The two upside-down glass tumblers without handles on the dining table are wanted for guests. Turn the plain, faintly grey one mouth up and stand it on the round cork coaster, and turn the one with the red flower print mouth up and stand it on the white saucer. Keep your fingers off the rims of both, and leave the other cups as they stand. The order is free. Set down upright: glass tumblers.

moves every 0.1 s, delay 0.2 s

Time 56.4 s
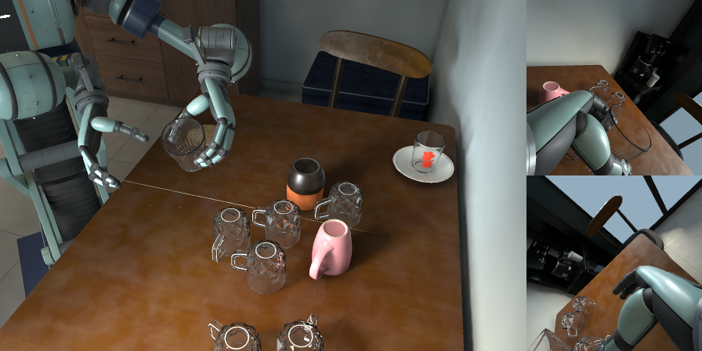C540 R432630415586528457449547428084t515497624i521596626m504596625r487596622e343590409 L463624417434559453431477569059t514492624i521418625m504419625r488420622e468633530

L504525551497512503500e494505543
L502523553497512503500
L499522554497512504500
L498521555497512504500
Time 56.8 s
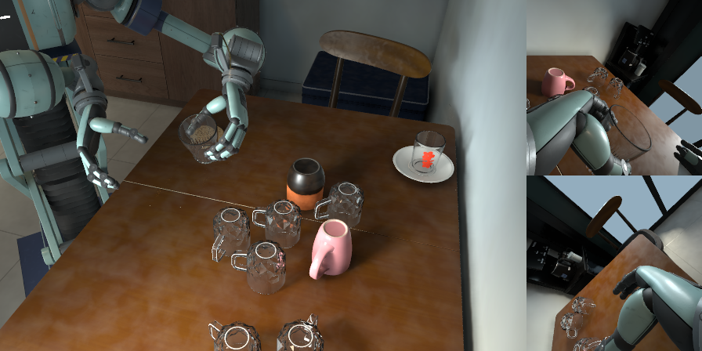C540 R432630415586528457448547428084t515497624i521596626m504596625r487596622e343588410 L466633435426554461443479579059t514492624i521418625m504419625r488420622e466634547

L497520555497512504500
L495518555496511504500
L493517556495511504500
L491515556494511505500
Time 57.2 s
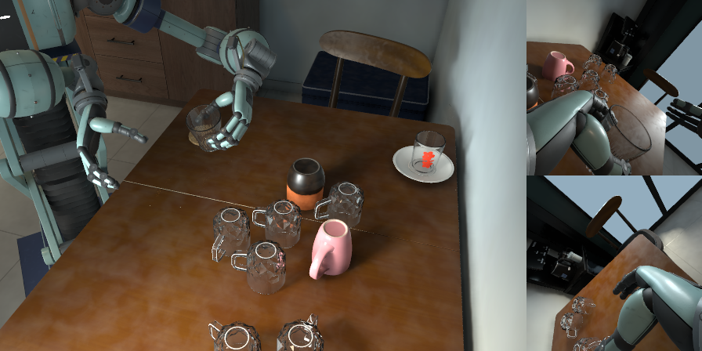C540 R432630415586528457448547428084t515497624i521596626m504596625r487596622e343588410 L465642460417547471459481589059t514492624i521418625m504419625r488420622e457639568

L490514556493511505500
L489515555492511505500
L488516555490511506500
L487517553488510506500
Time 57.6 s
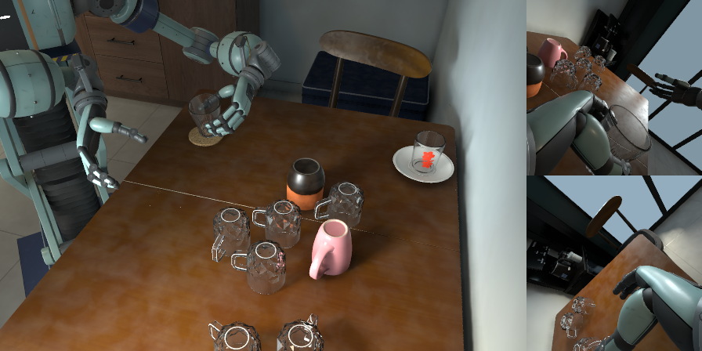C540 R432630415586528457448547428084t515497624i521596626m504596625r487596622e343588410 L461648483411540479472490596059t514492624i521418625m504419625r488420622e444644578

L487519549488509506500
L488522541491507504500
L491524531495505503500
L493521519
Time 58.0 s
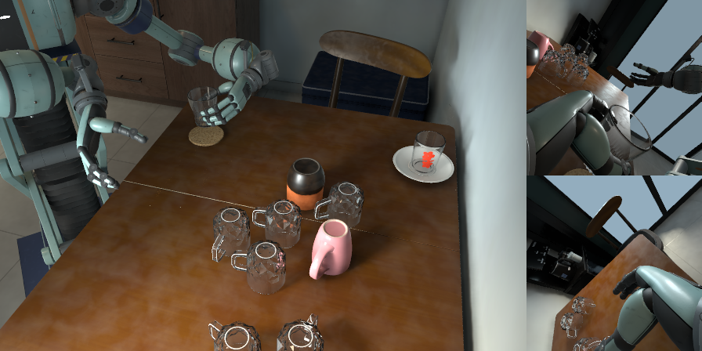C540 R432630415586528457448547428084t515497624i521596626m504596625r487596622e343588410 L456655503406531483483504598059t514492624i521418625m504419625r488420622e432649584

L495516510
L497508504500501500500
hold
hold
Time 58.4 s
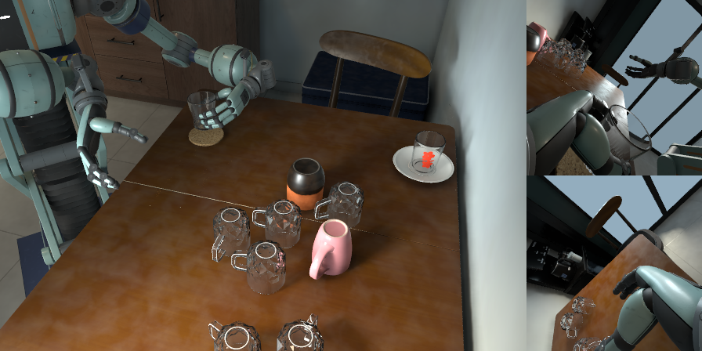C540 R432630415586528457448547428084t515497624i521596626m504596625r487596622e343588410 L455662508406529484485505599059t514492624i521418625m504419625r488420622e428650585

L499500501
L500502501501500500500
L501504500502500500500
L502504500502500500500
L502504500502500500500
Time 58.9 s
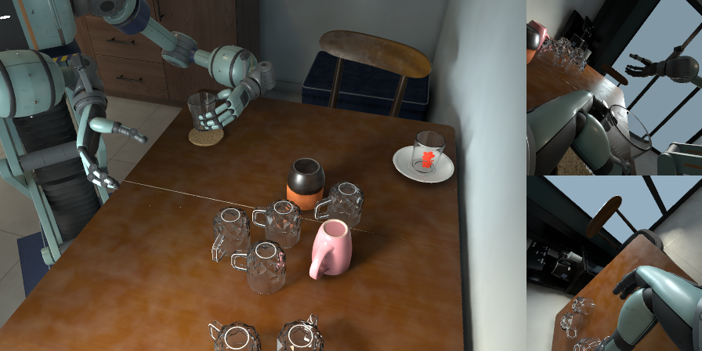C540 R432630415586528457448547428084t515497624i521596626m504596625r487596622e343588410 L455662508406529485486505599059t514492624i521418625m504419625r488420622e429650584

L501505500502500500500
L500505500
L499505501
L499505501
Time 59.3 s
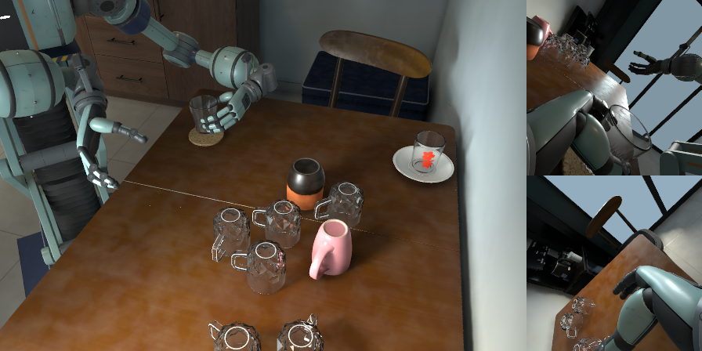C540 R432630415586528457448547428084t515497624i521596626m504596625r487596622e343588410 L456665508405529486486502599059t514492624i521418625m504419625r488420622e430650584

L499505501
L499505501
L499505501
L499505501
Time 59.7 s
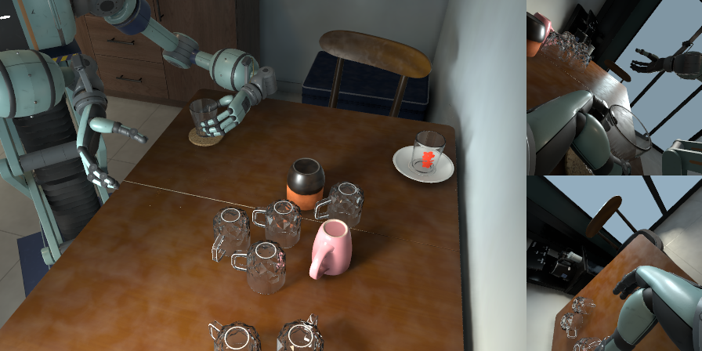C540 R432630415586528457448547428084t515497624i521596626m504596625r487596622e343588410 L455667508405529486486502599059t514492624i521418625m504419625r488420622e429651583

R499499501 L499499501
hold
hold
hold
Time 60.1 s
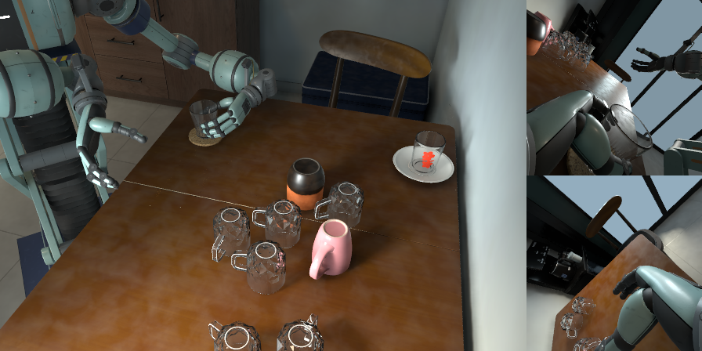C540 R432630415586528457448547428084t515497624i521596626m504596625r487596622e343588410 L455668508406529486486502599059t516492624i521418625m504419625r488421622e430651583

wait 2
Lt499474496m501509498r500504499
Lt499487499i500507499m501505499r500502500
Lt500500501i500499500m499500500r500499500
Lt501500500m499499500
Lt501500500i500499500r500499500
Lt500499500i500499500m500499500r500499500
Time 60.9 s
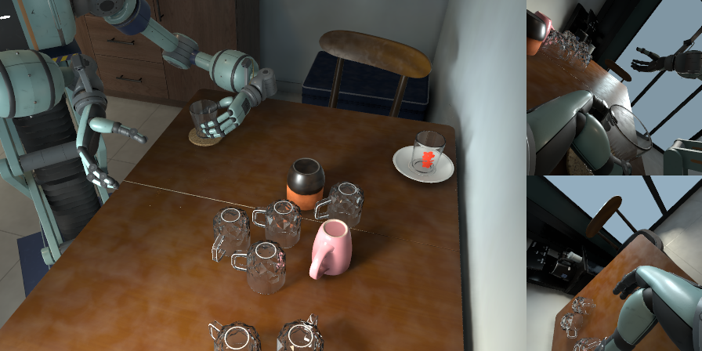C540 R432630415586528457448547428084t515497624i521596626m504596625r487596622e343588410 L455668508405529486486502599061t515494624i521418625m504418625r487420622e429651583

Lt500501500i500499500m500498500r500498500
Lt500504500i500495500m501494500r500494500
Lt500505500i500494500m501493500r500490500
Lt500503500
Lt500498500i500499500m500498500r500497500
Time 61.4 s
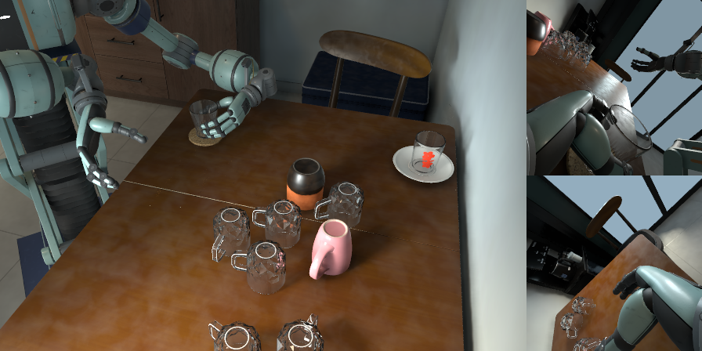C540 R432630415586528457448547428084t515497624i521596626m504596625r487596622e343588410 L455668508406529486486502599069t515497624i521413625m504414625r487416622e429651583

L503498501t500501500i500497500m500497500r500496500
L508497502t500504500i500494500m500494500r500494500
L515494503t500507500i500492500m500492500r500492500
L522492504
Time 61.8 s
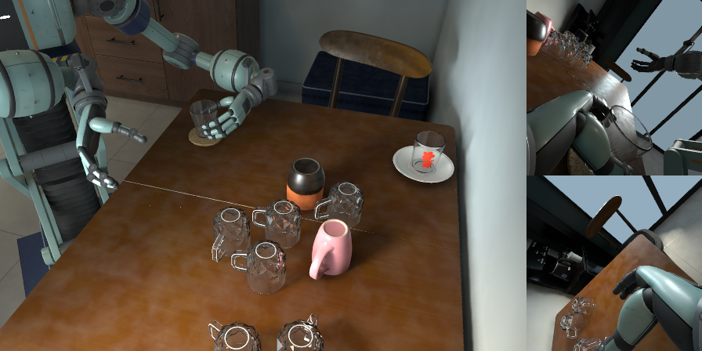C540 R432630415586528457448547428084t515497624i521596626m504596625r487596622e343588410 L457667508406529486486502599077t515500624i521407625m504408625r487407622e431650583

L526490505
L527489505e531484491
L525484503500499500500e531479495
L523478502500498500500
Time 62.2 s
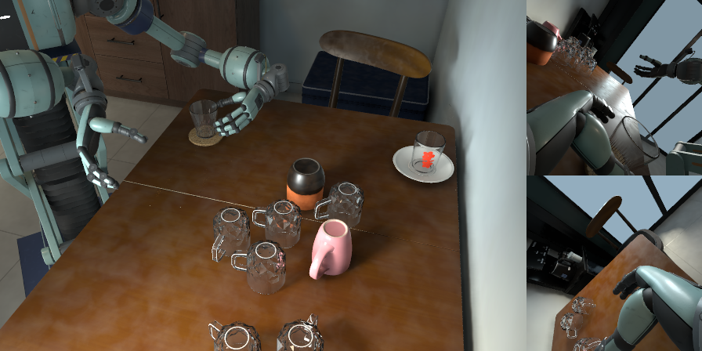C540 R432630415586528457448547428084t515497624i521596626m504596625r487596622e343588410 L467664510406529486486502599088t515505624i521402625m504402625r487402622e439647581

L518471501500497499500
L513465499500497499500
L507467499500498499500
L503475499500498499500
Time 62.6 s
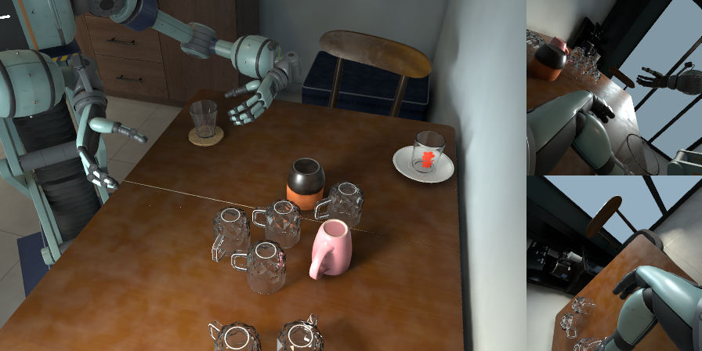C540 R432630415586528457448547428084t515497624i521596626m504596625r487596622e343588410 L476653509406530482482501598088t515505624i521402625m504402625r487402622e446640582

L500485500
L499493501
L499498501
hold
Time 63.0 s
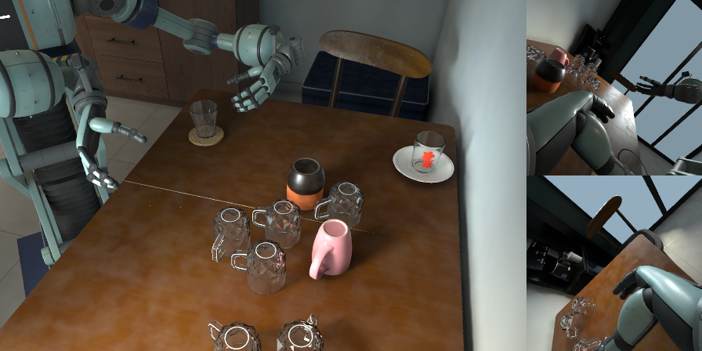C540 R432630415586528457448547428084t515497624i521596626m504596625r487596622e343588410 L477646509407531481480501598088t515505624i521402625m504402625r487402622e446639582

hold
hold
hold
hold
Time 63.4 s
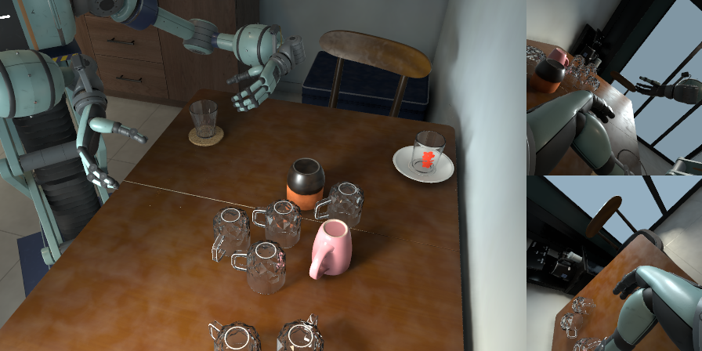C540 R432630415586528457448547428084t515497624i521596626m504596625r487596622e343588410 L477646509407531481480501598088t515505624i521402625m504402625r487402622e446639582

hold
hold
hold
hold
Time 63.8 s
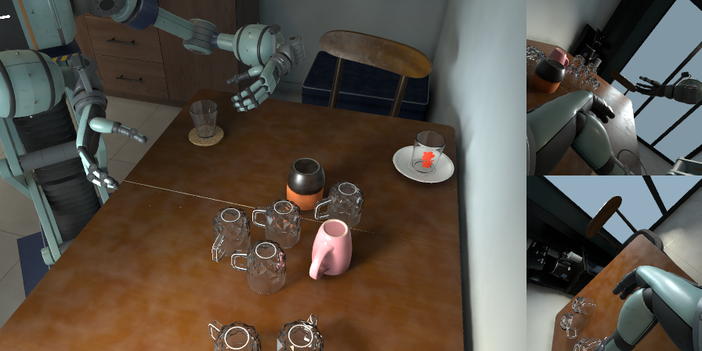C540 R432630415586528457448547428084t515497624i521596626m504596625r487596622e343588410 L477646509407531481480501598088t515505624i521402625m504402625r487402622e446639582

done
